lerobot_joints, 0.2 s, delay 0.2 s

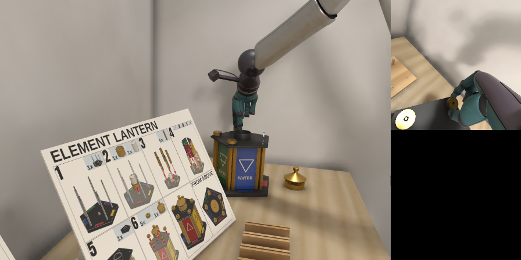R joints 19 35 -7 93 -44 37 85, 534 -308 966, 0 0 -100, 21 -98 0, 9, tips 11 29 125, 19 62 126, 7 44 70, -10 42 62, -21 40 56. Torso joints 683. Base. Camera 432 821 1255, 20 -94 -26, -98 -21 3
{"j1.pos": 19.2, "j2.pos": 35.0, "j3.pos": -7.5, "j4.pos": 92.5, "j5.pos": -43.7, "j6.pos": 37.5, "j7.pos": 85.3, "grip.pos": 10, "thumb_x.pos": 10.5, "thumb_y.pos": 28.9, "thumb_z.pos": 124.9, "index_x.pos": 19.3, "index_y.pos": 61.9, "index_z.pos": 126.5, "middle_x.pos": 6.9, "middle_y.pos": 44.4, "middle_z.pos": 70.0, "ring_x.pos": -10.0, "ring_y.pos": 41.8, "ring_z.pos": 62.0, "little_x.pos": -21.2, "little_y.pos": 40.4, "little_z.pos": 55.6, "t1.pos": 683.1, "forward.pos": 0.0, "left.pos": 0.0, "turn_left.pos": 0.0}

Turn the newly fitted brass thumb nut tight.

{"j1.pos": 19.2, "j2.pos": 35.1, "j3.pos": -7.5, "j4.pos": 92.5, "j5.pos": -43.7, "j6.pos": 37.6, "j7.pos": 85.3, "grip.pos": 13, "thumb_x.pos": 16.7, "thumb_y.pos": 26.0, "thumb_z.pos": 124.7, "index_x.pos": 14.6, "index_y.pos": 65.4, "index_z.pos": 126.3, "middle_x.pos": 6.9, "middle_y.pos": 44.3, "middle_z.pos": 69.2, "ring_x.pos": -10.1, "ring_y.pos": 41.8, "ring_z.pos": 62.3, "little_x.pos": -20.9, "little_y.pos": 40.5, "little_z.pos": 55.6, "t1.pos": 683.1, "forward.pos": 0.2, "left.pos": 0.2, "turn_left.pos": 0.0}
